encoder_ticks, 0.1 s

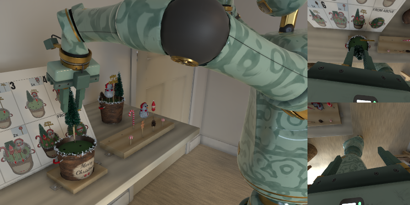R joints 131 56 -70 132 -98 140 -137, 278 -221 1172, 0 0 -100, -17 -99 0, 110. L joints 132 46 -122 85 136 -79 25, 600 287 1058, 26 -17 -95, -49 -87 2, 28. Torso joints 278. Camera 240 799 1289, 25 -91 -34, -96 -29 5
3536,2689,1255,3552,930,3643,489,110,3555,2574,659,3016,3590,1146,2329,28,278

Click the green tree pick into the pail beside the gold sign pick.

3536,2688,1257,3553,931,3643,491,110,3507,2553,672,2953,3581,1162,2287,0,278
